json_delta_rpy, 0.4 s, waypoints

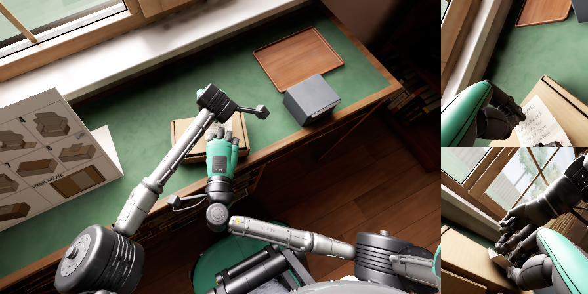R 450 -69 871, 61 -35 -71, 62 -35 70, 0, tips 15 41 123, 21 52 125, 4 52 123, -13 51 121, -28 51 110. L 517 -87 865, -1 25 -97, -86 49 14, 0, tips 16 -51 121, 25 -47 124, 5 -47 123, -10 -43 56, -22 -42 51. Base. Camera 205 15 1476, 34 -12 -93, -45 -89 -5

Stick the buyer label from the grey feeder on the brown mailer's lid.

{"right": {"position": {"x": 0.5, "y": 0.4, "z": -0.1}, "thumb": {"thumb_x": 0.1, "thumb_y": 7.6, "thumb_z": -2.4}, "index": {"index_x": -0.9, "index_y": -6.4, "index_z": -2.6}, "middle": {"middle_x": 0.2, "middle_y": -3.8, "middle_z": -2.0}, "ring": {"ring_x": 0.1, "ring_y": -0.5, "ring_z": -0.2}, "little": {"little_x": 0.1, "little_y": 0.0, "little_z": 0.0}}, "left": {"position": {"x": 0.2, "y": -0.1, "z": -9.3}, "rotation": {"roll": -0.1, "pitch": -0.1, "yaw": 0.0}, "thumb": {"thumb_x": 4.1, "thumb_y": -25.5, "thumb_z": -16.3}, "index": {"index_x": -5.8, "index_y": 13.7, "index_z": -7.2}, "middle": {"middle_x": -1.0, "middle_y": 13.5, "middle_z": -8.6}, "ring": {"ring_x": -0.1, "ring_y": -0.2, "ring_z": -0.1}, "little": {"little_x": 1.2, "little_y": -0.1, "little_z": 0.0}}, "base": {"forward": 0.0, "left": 0.1, "turn_left": 0.0}}
